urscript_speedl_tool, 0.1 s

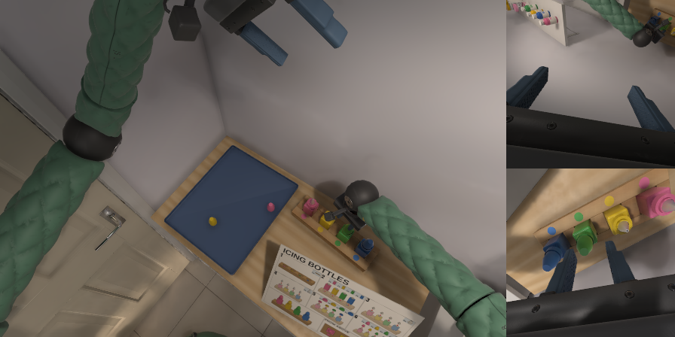R 248 969 334, 0 100 1, -56 -1 83, 41. L 46 257 321, 72 67 -18, -48 68 56, 110. Base. Camera 1169, -5 87 49, 100 6 0

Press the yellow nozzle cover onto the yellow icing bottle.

speedl(in_tool([0.159, 0.148, 0.059, 0.00, 0.00, -0.09]), a=5) # right
rq_move(154) # right
speedl(in_tool([-0.006, 0.007, -0.001, 0.00, 0.00, 0.00]), a=5) # left
rq_move(0) # left
set_base([0.000, 0.000, 0.00])
